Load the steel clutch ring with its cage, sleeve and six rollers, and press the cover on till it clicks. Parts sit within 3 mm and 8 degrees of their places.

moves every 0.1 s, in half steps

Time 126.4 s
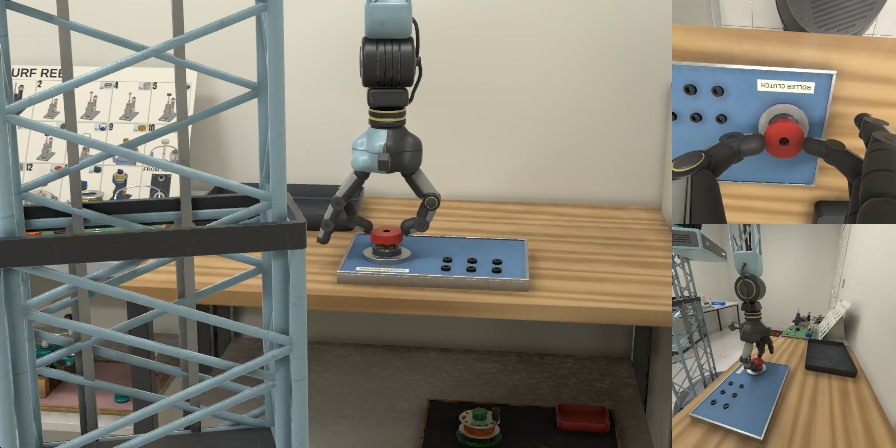C516 R521630694500600500401500515044t500465658i530599674m500533660r470599674e514447680

R500502500
R501504498i500497501r500497501
R501506498
R500508500
R498508499
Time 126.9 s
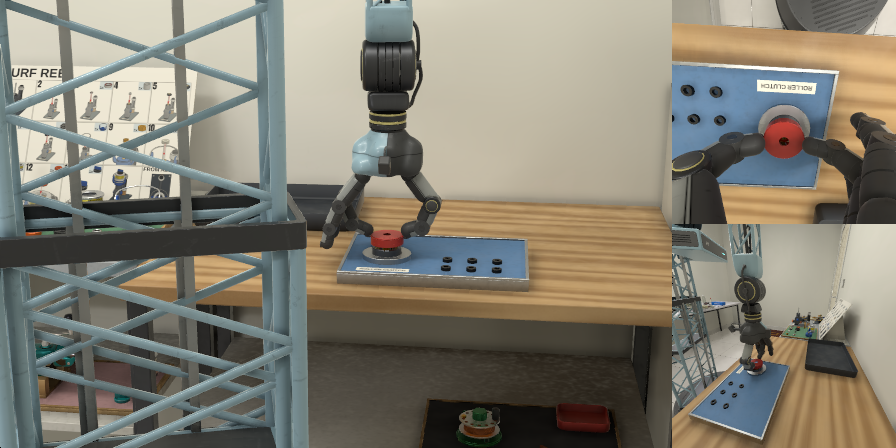C516 R521632694500600500401500515044t500465658i530595676m500532660r470595676e514448680

R498508499
R500508500
R500510500
R500508500
hold
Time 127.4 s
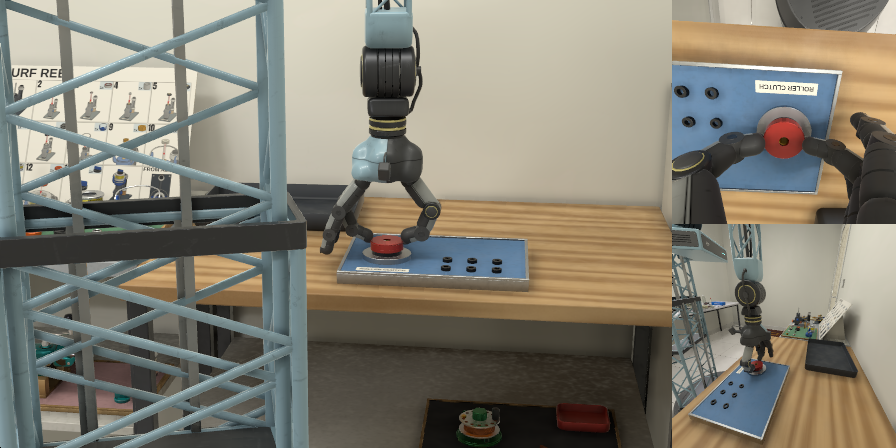C516 R521634693500600500401500515044t500465658i530595676m500533660r470595676e514451681

hold
R500504500t500514494m500478490
R500506500t500517493m500474488r500500501
R498508499t500517492
R498512499
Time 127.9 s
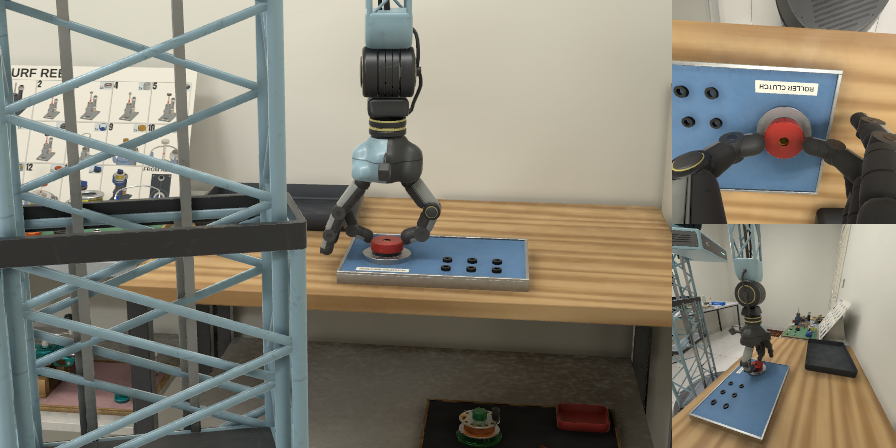C516 R521634693500600500401500515044t500465658i530595676m500533660r470596676e514451681

R498514499i500500501r500499500
R498516499
R498518499
R500520500
hold
hold
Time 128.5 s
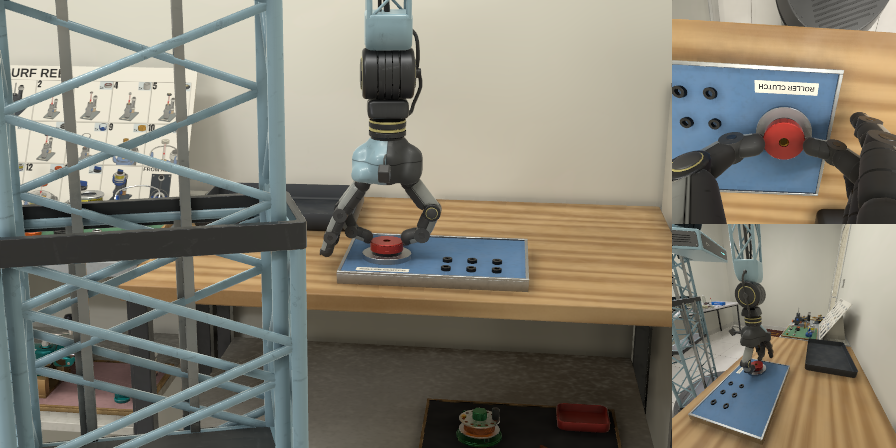C516 R521635694500600500401500515045t500465657i530595677m500533658r470594676e514452681

R498508499t500513496m500479493
R498498499t500504499m500492498
R498498499t500500499m500499500
Rt500499499m500501500
Rt500499499m500502501
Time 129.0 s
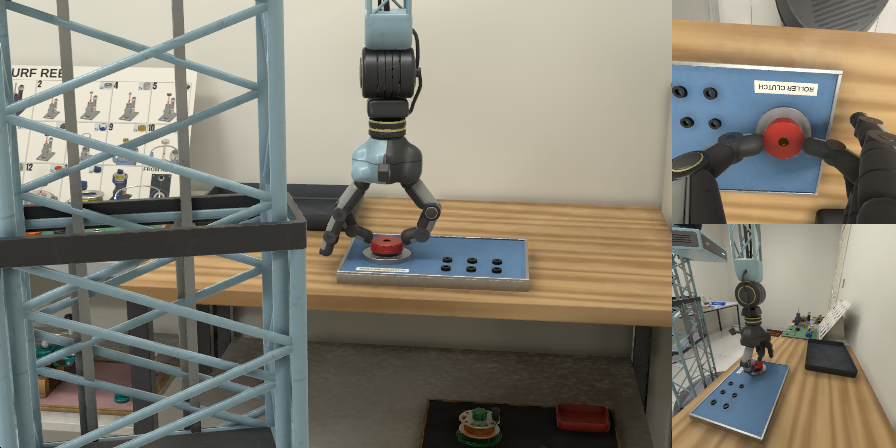C516 R521634693500600500401500515045t500464657i530595677m500532659r470595676e514451681

R500498500t500498500m500502502
R500492500t500497502m500504505
R500486500t500494508i500514492m500507510r500514493
R500472500t500491514i500521488m500509514r500517491
R500456497t500489516i500522486m500511513r500517490
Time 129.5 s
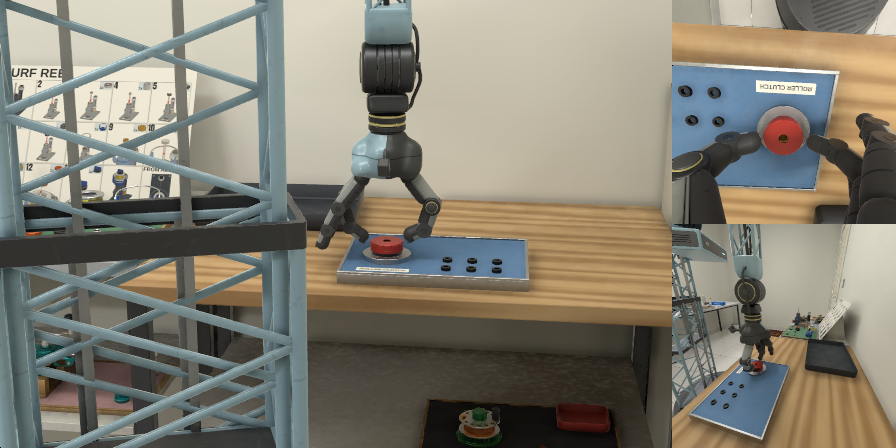C516 R521631693500600500401500515060t500458664i530606671m500541670r470605671e514448680

R499432494t500490512i500515489m500510509r500516489
R499416489t500493506m500506504r500514490
R498410486i500510492r500511492
R497416482
R497432485r500502498
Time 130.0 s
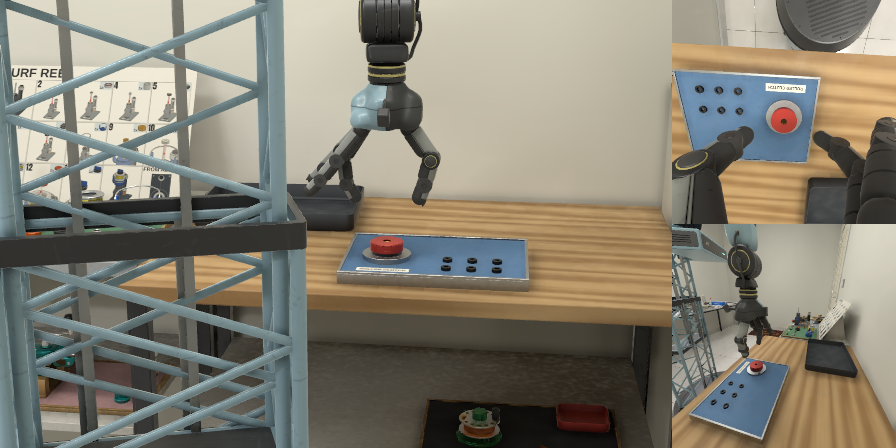C516 R521612691501600501401501515081t500447676i530619662m500551678r470624658e512428673

R497454488i500504496
R499478492r500502498
Ri500502498r500503497
R500500500i500504496
Ri500503497
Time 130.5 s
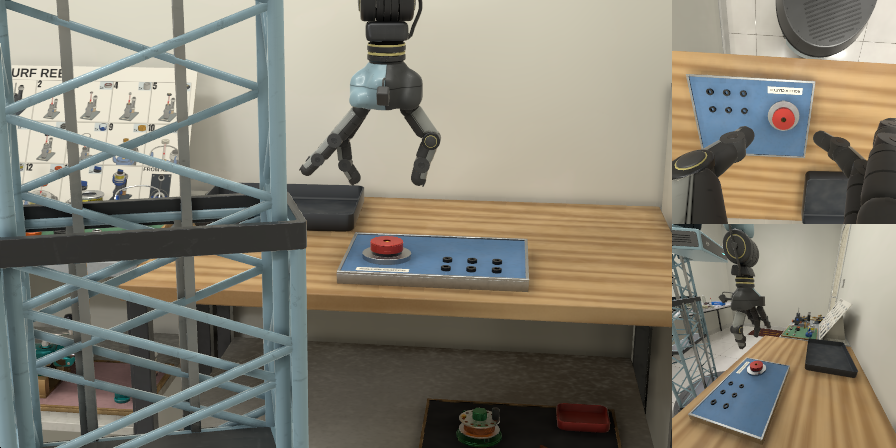C516 R520604688500600500401500515080t500447676i530622659m500551678r470622659e512422669

Ri500504496r500504496
hold
hold
hold
hold
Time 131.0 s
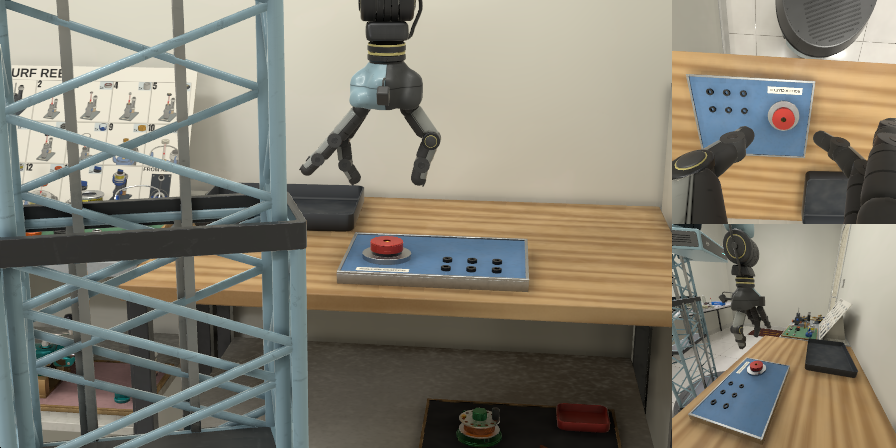C516 R520604688500600500401500515080t500448676i530622660m500551678r470622659e513422669

hold
hold
hold
hold
hold
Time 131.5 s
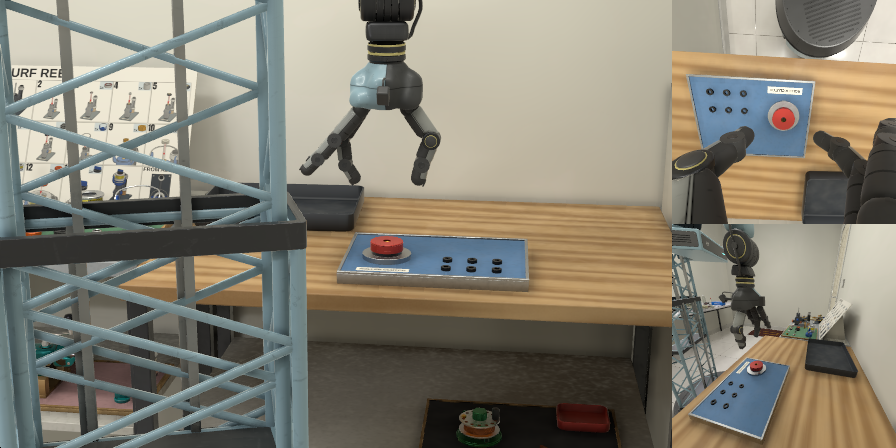C516 R520604688500600500401500515080t500448676i530622660m500551678r470622659e513422669

done
